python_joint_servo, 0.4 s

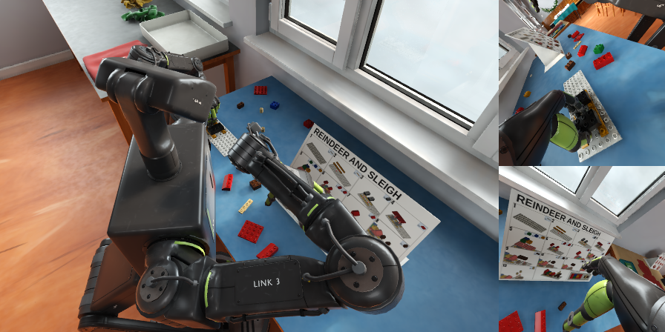R joints 114 12 -81 133 85 -103 119, 293 12 258, 0 0 -100, 100 0 0, 96, tips 15 -12 123, 21 106 124, 4 106 125, -13 107 122, -28 104 102. L joints 75 123 -113 75 144 -79 -129, 50 616 34, 0 -1 -100, -50 87 -1, 26, tips 15 -25 124, 23 -66 125, 6 -66 125, -10 -43 56, -22 -42 51. Torso joints 327. Base. Camera 169 -403 875, 3 66 -75, 100 -8 -2
right.servo_j([1.993, 0.207, -1.418, 2.315, 1.478, -1.795, 2.081])
right.gripper.move(0.096)
right.move_thumb(0.015, -0.012, 0.123)
right.move_index(0.021, 0.106, 0.124)
right.move_middle(0.004, 0.106, 0.125)
right.move_ring(-0.013, 0.107, 0.122)
right.move_little(-0.028, 0.104, 0.102)
left.servo_j([1.302, 2.149, -1.981, 1.307, 2.513, -1.378, -2.246])
left.gripper.move(0.026)
left.move_thumb(0.015, -0.025, 0.124)
left.move_index(0.023, -0.066, 0.125)
left.move_middle(0.006, -0.066, 0.125)
left.move_ring(-0.010, -0.043, 0.056)
left.move_little(-0.022, -0.042, 0.051)
torso.move(0.327)
base.move(0.000, 0.000, 0.000)

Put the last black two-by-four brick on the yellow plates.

right.servo_j([1.993, 0.205, -1.419, 2.313, 1.478, -1.795, 2.081])
left.servo_j([1.319, 2.140, -2.009, 1.296, 2.515, -1.369, -2.257])
left.gripper.move(0.011)
left.move_thumb(0.017, -0.050, 0.116)
left.move_index(0.022, -0.054, 0.122)
left.move_middle(0.006, -0.054, 0.120)
left.move_ring(-0.010, -0.042, 0.056)
left.move_little(-0.021, -0.041, 0.051)
